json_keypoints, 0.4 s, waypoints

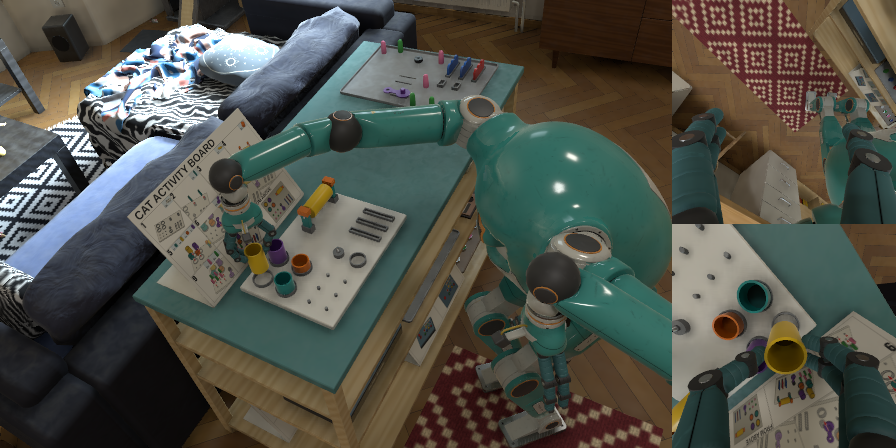R 682 -124 923, 0 1 -100, 99 11 1, 36, tips 0 -27 145, 12 27 146, -12 27 147. L 241 378 1007, 0 0 -100, 0 -100 0, 126, tips 0 75 145, 12 -74 147, -12 -74 147. Base. Camera 556 823 1923, -5 -69 -72, -96 23 -14
{"right": {"points": [681.9, -124.6, 1042.7, 654.4, -126.9, 922.6, 710.5, -120.7, 922.9], "thumb": [0.0, -26.8, 145.0], "index": [11.5, 26.9, 146.3], "middle": [-11.5, 26.7, 146.5]}, "left": {"points": [241.2, 378.2, 1127.2, 241.4, 305.2, 1007.2, 241.4, 451.3, 1007.2], "thumb": [0.0, 75.1, 145.4], "index": [11.5, -74.0, 146.6], "middle": [-11.5, -74.0, 146.6]}, "base": [0.0, 0.0, 0.000]}

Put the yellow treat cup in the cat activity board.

{"right": {"points": [683.3, -122.6, 1022.8, 663.8, -123.9, 902.6, 705.0, -119.3, 903.0], "thumb": [0.0, -14.1, 141.6], "index": [11.5, 17.3, 144.4], "middle": [-11.5, 17.2, 144.6]}, "left": {"points": [241.3, 378.2, 1127.4, 241.5, 305.1, 1007.4, 241.5, 451.2, 1007.3]}, "base": [-0.1, -0.1, 0.000]}
